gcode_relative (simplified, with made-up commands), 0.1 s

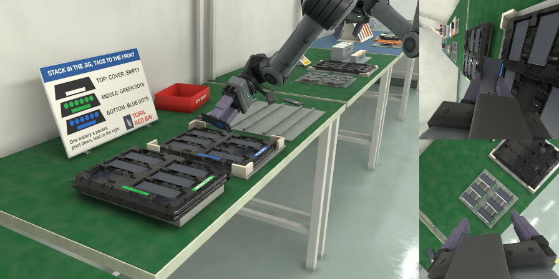R 427 -458 227, 41 -23 -88, -46 -89 2, 94. L 307 590 105, 6 82 -56, 8 -57 -82, 37. Base. Camera -413 1477 481, 60 -71 -36, -76 -65 1

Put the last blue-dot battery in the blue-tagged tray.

T2 G91 G1 X-1.5 Y-2.6 Z-3.2 A-3.6 B-0.4 C0.3 S26.8
